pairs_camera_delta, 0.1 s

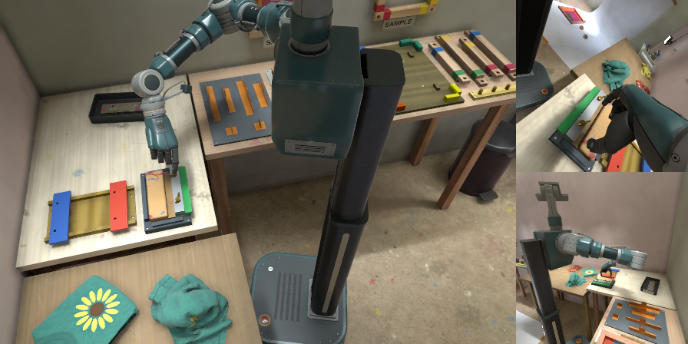R -253 -35 1181, -9 68 73, 43 68 -59, 48, tips 14 4 124, 15 90 125, 6 44 74, -10 40 66, -21 39 59. Base. Camera 1005, -1 -64 -77

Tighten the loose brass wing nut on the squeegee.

position x=-1 y=-3 z=-7 rotation rx=-2.5 ry=+3.2 rz=+8.5 grip=+1 thumb thumb_x=+0 thumb_y=-1 thumb_z=+0 index index_x=+0 index_y=+0 index_z=+0 middle middle_x=+0 middle_y=+0 middle_z=-1 ring ring_x=+0 ring_y=+0 ring_z=+0 little little_x=+0 little_y=+0 little_z=+0 | base forward=+0 left=+0 turn_left=+0.0
